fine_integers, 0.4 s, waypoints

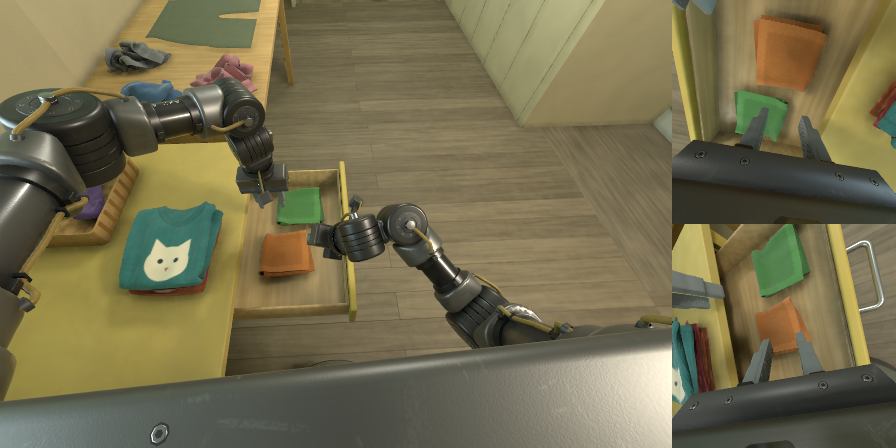R 475 0 834, 47 38 -79, -3 -89 -45, 34. L 584 114 856, 4 -2 -100, 4 100 -2, 43. Base. Head -6 57. Camera 120 -7 1455, 54 -5 -84, -10 -100 0
47471,41,83392,-26093,2018,-6456,3351,58413,11396,85569,605,31013,-319,4281,0,0,0,-998,10012

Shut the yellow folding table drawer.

48126,-6973,83079,-24582,2279,-5750,3351,58439,14227,90419,-522,31255,-1373,4918,-11,0,-1,-976,9996
